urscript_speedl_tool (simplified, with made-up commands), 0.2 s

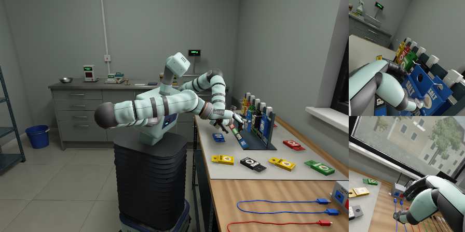R 221 303 717, 49 86 15, 82 -41 -39, 34, tips 12 16 104, 18 63 105, 3 63 105. L 386 377 1028, 97 24 -1, 0 -2 -100, 51, tips 14 -6 104, 18 -70 105, 3 -70 105. Base. Camera 538, 0 33 94, 100 0 0

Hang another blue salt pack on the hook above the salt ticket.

right: speedl(in_tool([0.000, 0.000, 0.000, 0.00, 0.00, 0.00]), a=5)
right: rq_move(146)
right: set_thumb([0.000, 0.000, 0.000])
right: set_index([0.000, 0.000, 0.000])
right: set_middle([0.000, 0.000, 0.000])
left: speedl(in_tool([-0.022, 0.007, 0.034, 0.01, 0.02, 0.10]), a=5)
left: rq_move(141)
left: set_thumb([0.000, 0.000, 0.000])
left: set_index([0.000, 0.000, 0.000])
left: set_middle([0.000, 0.000, 0.000])
set_base([0.000, 0.000, 0.00])
